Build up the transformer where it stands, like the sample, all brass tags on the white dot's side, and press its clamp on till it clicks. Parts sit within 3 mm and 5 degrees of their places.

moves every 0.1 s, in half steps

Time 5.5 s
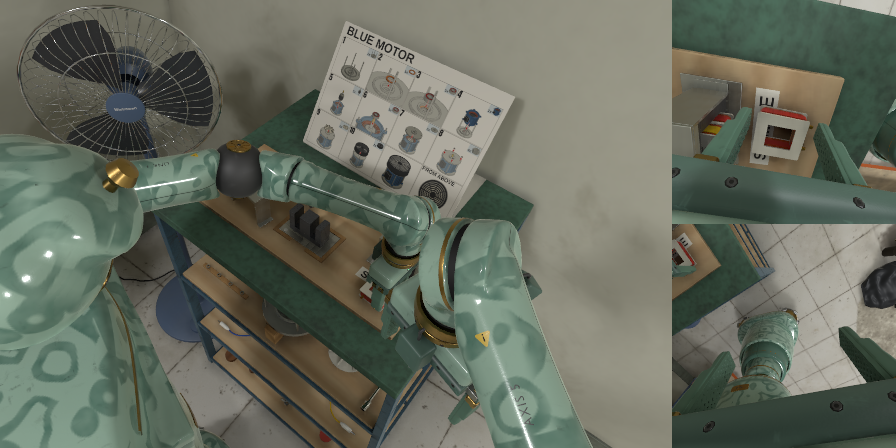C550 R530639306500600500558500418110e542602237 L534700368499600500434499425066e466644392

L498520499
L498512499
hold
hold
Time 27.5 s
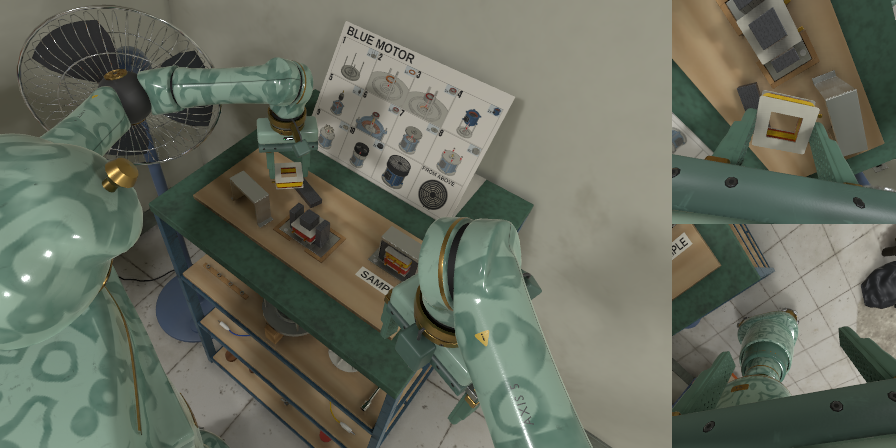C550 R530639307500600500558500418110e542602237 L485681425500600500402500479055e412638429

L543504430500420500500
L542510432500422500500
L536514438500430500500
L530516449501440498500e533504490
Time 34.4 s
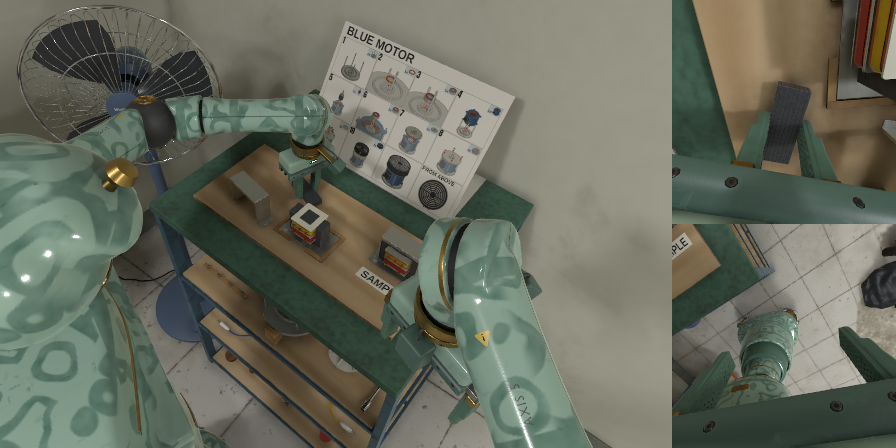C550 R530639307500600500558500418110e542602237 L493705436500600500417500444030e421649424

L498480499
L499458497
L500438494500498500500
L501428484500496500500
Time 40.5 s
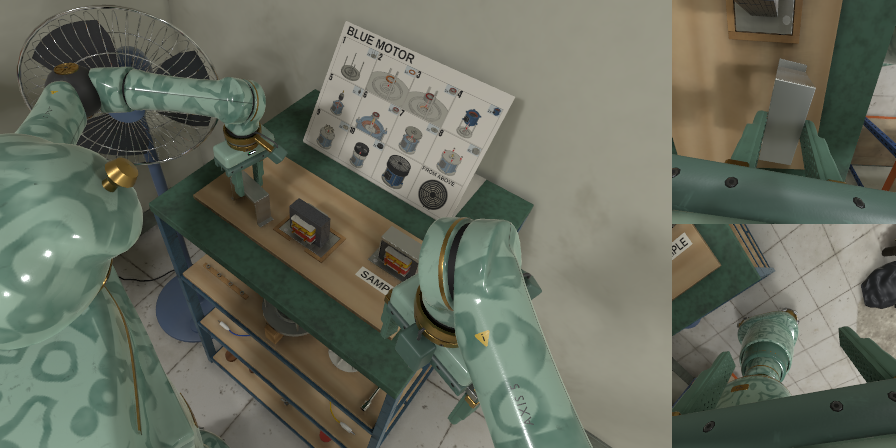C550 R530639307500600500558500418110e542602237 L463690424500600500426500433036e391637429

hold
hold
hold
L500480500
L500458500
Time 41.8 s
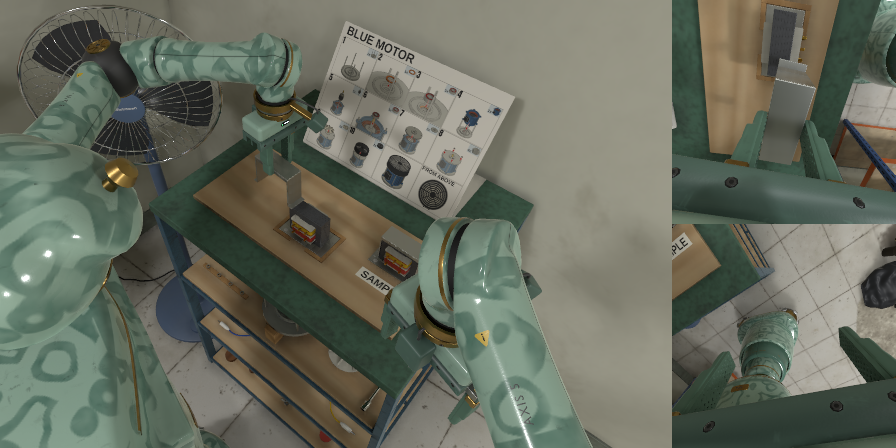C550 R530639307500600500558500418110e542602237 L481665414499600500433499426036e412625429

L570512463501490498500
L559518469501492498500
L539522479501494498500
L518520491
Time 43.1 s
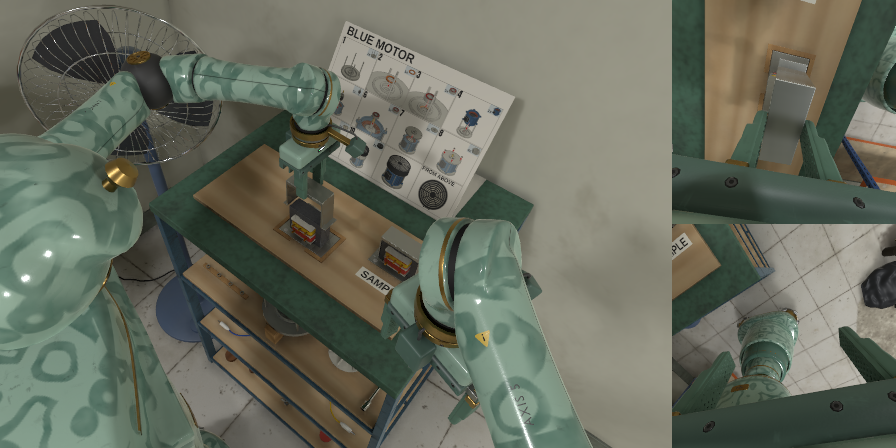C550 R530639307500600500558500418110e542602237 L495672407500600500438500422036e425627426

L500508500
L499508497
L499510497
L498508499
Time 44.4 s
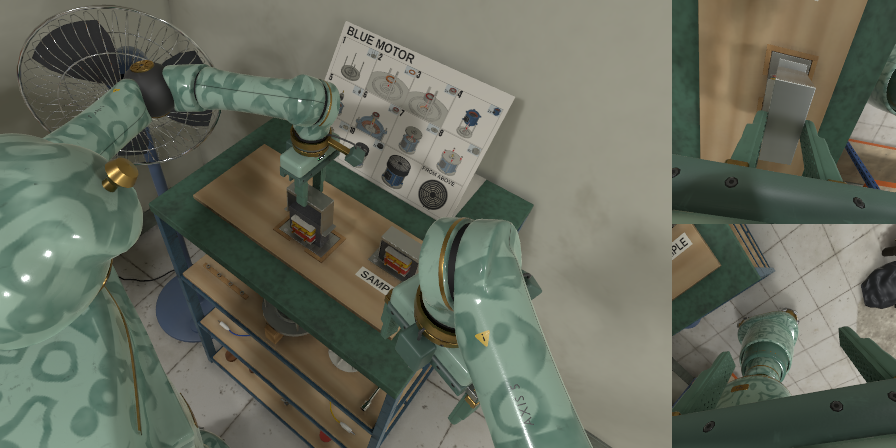C550 R530639306500600500558500418110e542602237 L495677407500600500438500422036e425632426

L498530499
L500534500
L500534500
L498530499
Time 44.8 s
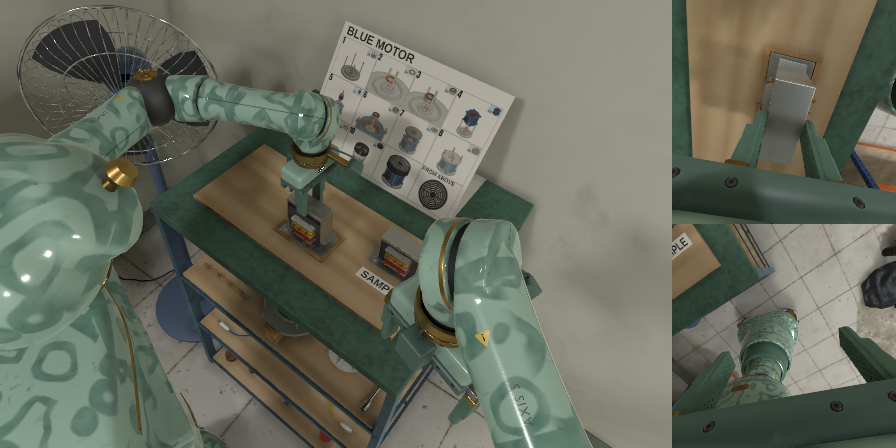C550 R530639307500600500558500418110e542602237 L495684408500600500438500422036e425637426

L499524497
L498520499
L500516500
L498514499
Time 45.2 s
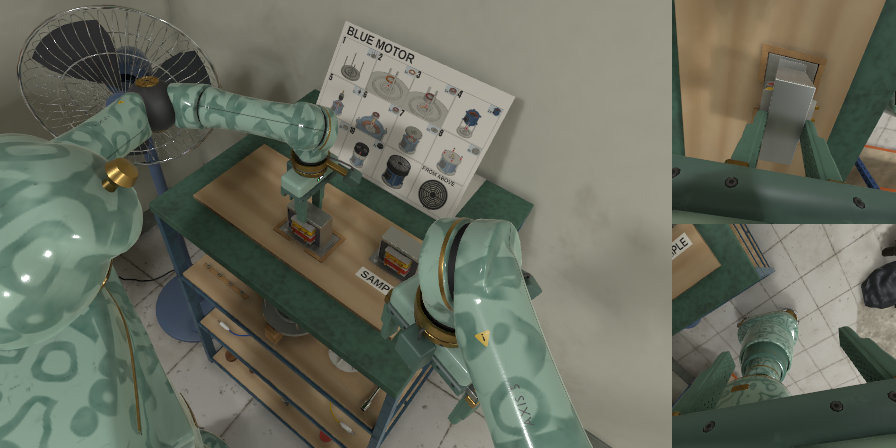C550 R530639306500600500558500418110e542602237 L495689407500600500438500422036e425639425

L498518499
L498522499
L498526499
L498526499
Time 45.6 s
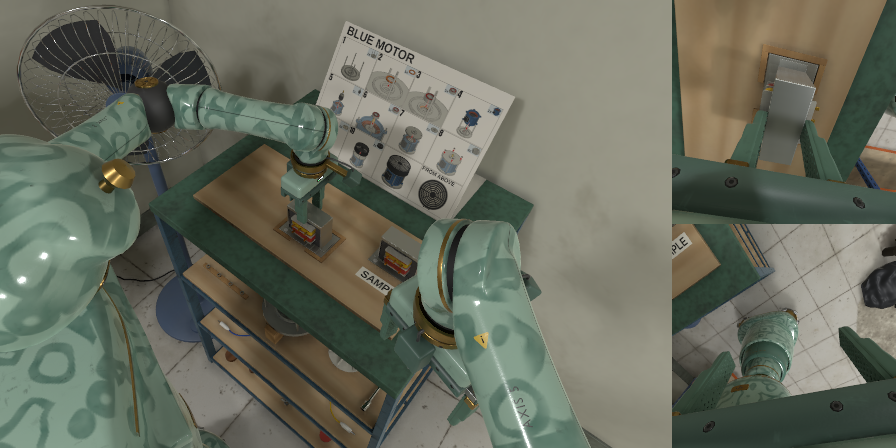C550 R530639306500600500558500418110e542602237 L495689407501600500438501422036e425640425

hold
hold
L498514499
L498504499
L498498499
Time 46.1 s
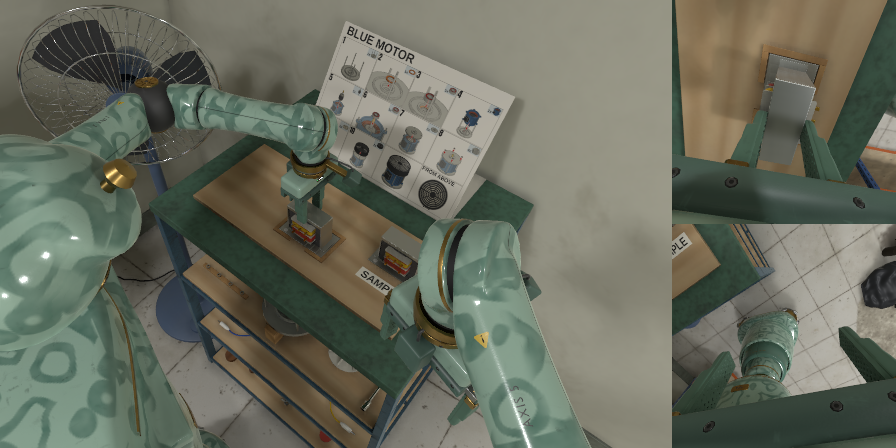C550 R530639306500600500558500418110e542602237 L495689407501600500438501422036e424640425

L498494499
L498492499
hold
L498492499499500502500
hold
L498498499500500500500
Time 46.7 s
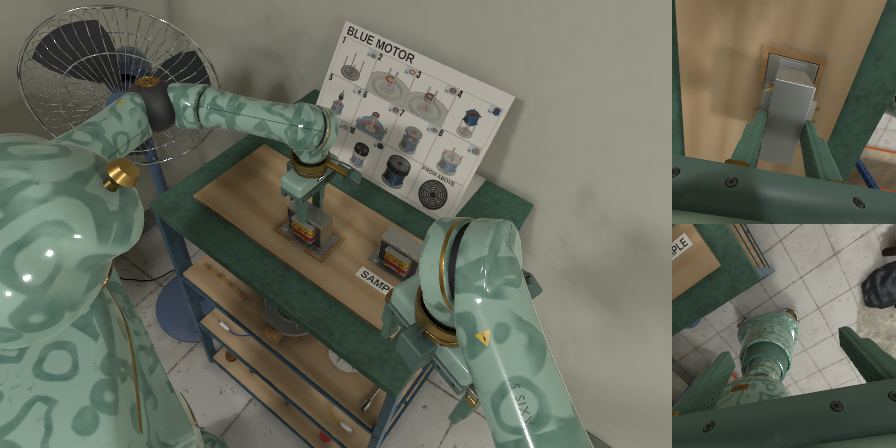C550 R530639307500600500558500418110e542602237 L495689407501600500438501422036e424639426

hold
hold
hold
L498498499500500500500
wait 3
L498498499500500500516
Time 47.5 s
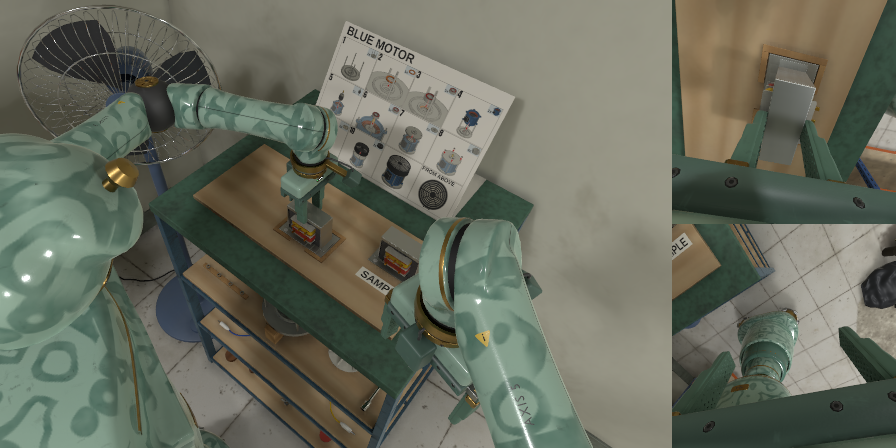C550 R530639307500600500558500418110e542602237 L495689407501600500438501422037e424639426

hold
hold
L500492500
L500478500499500502540
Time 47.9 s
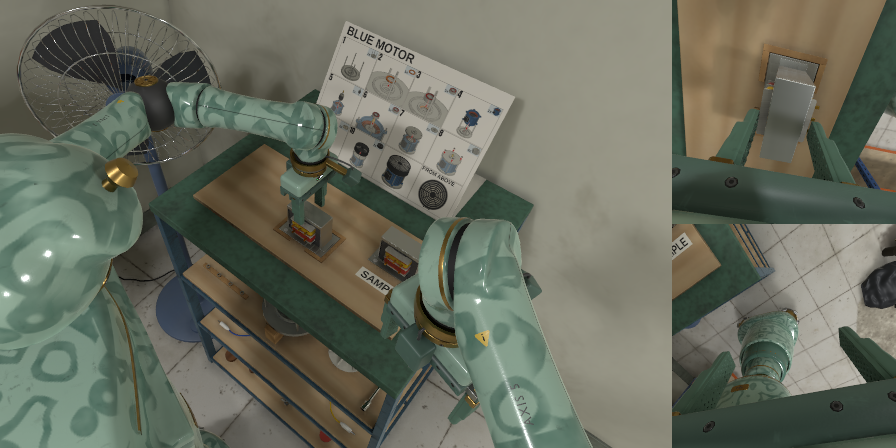C550 R530639307500600500558500418110e542602237 L495688408501600500438501422066e424639426

L499460497502500501540
L498444495508500496528
L494438492513500492500
L490440486517500489500
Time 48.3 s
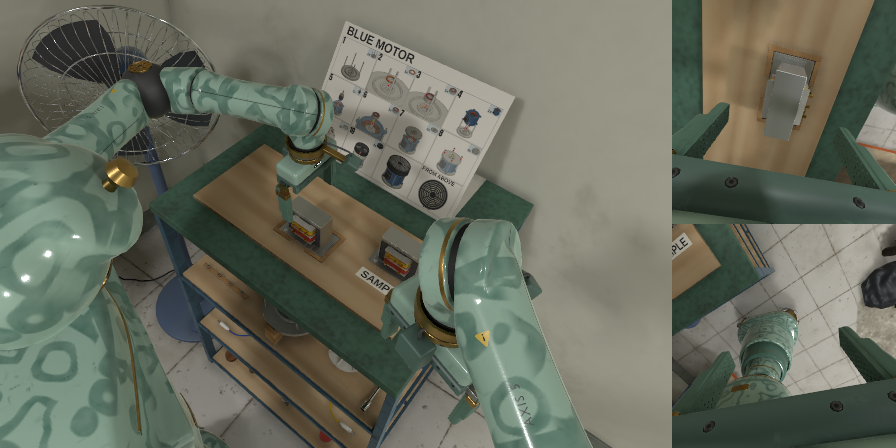C550 R530639306500600500558500418110e542602237 L494676406505600507438509422110e424632426

L489452483516500491500
L491466484513500494500
L494480487508500496500
L496492494
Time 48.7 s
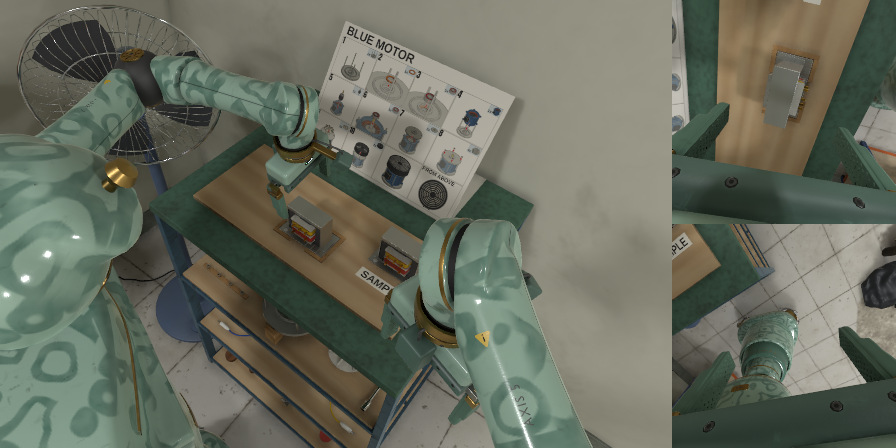C550 R530639306500600500558500418110e542602237 L492670403510598515439518423110e423627427

hold
hold
hold
hold
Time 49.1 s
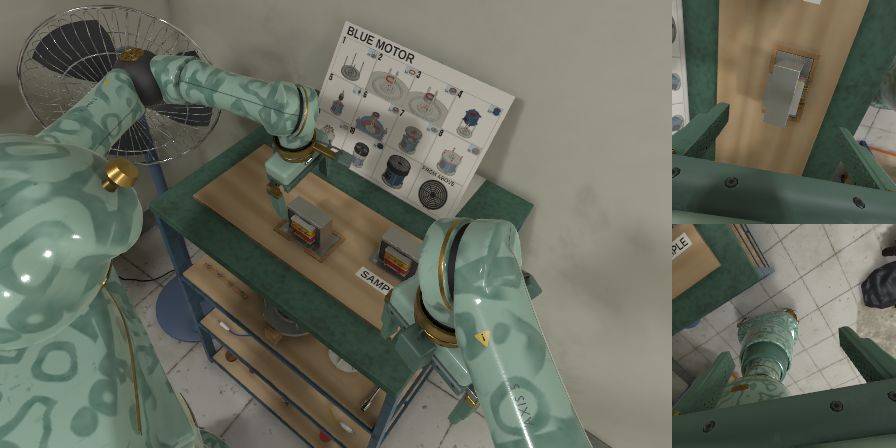C550 R530639306500600500558500418110e542602237 L492670404509598515439518423110e423627427

hold
hold
hold
hold
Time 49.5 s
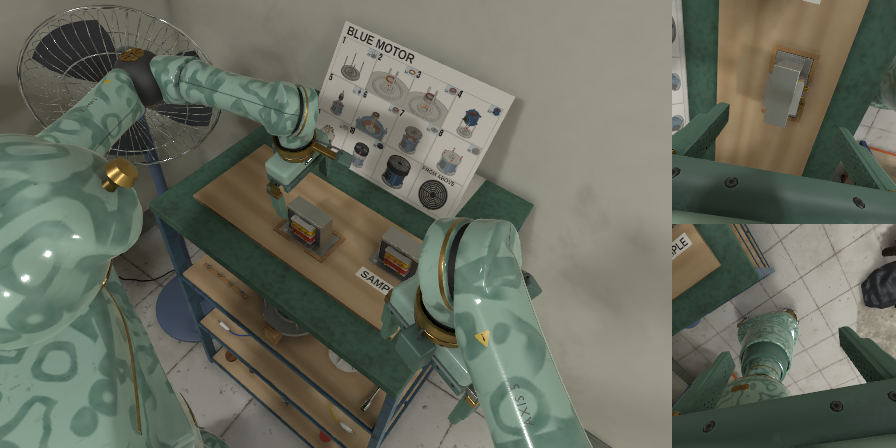C550 R530639306500600500558500418110e542602237 L492670404509598515439518423110e423627427

done
